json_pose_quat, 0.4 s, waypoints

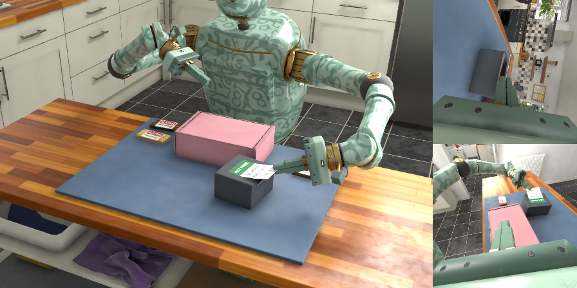R 513 99 218, -2 89 -45, 99 8 12, 0. L 654 427 104, 53 -81 -26, 1 -29 96, 0. Base. Camera 1679 939 774, -73 -50 -47, -57 82 1
{"right": {"position": [0.513, 0.099, 0.218], "rotation": [0.347, -0.553, -0.649, -0.390], "gripper": 0.000}, "left": {"position": [0.654, 0.427, 0.104], "rotation": [0.569, 0.774, 0.171, 0.220], "gripper": 0.000}, "base": [0.000, 0.000, 0.000]}

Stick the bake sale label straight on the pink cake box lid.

{"right": {"position": [0.512, 0.099, 0.218]}, "left": {"position": [0.630, 0.436, 0.160], "rotation": [0.563, 0.774, 0.175, 0.229]}}
